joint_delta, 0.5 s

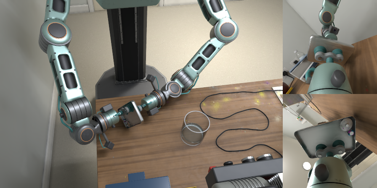R joints 76 11 65 32 28 -94 -25, 595 -66 86, -50 84 -21, -34 -41 -84, 0. L joints 56 23 81 78 -29 -14 10, 610 -58 85, 45 -89 9, -47 -32 -82, 40. Torso joints 690. Camera 1059 -88 790, -60 9 -80, 14 99 0

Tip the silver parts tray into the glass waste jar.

R490492501479490483509500 L498491500488495495495460
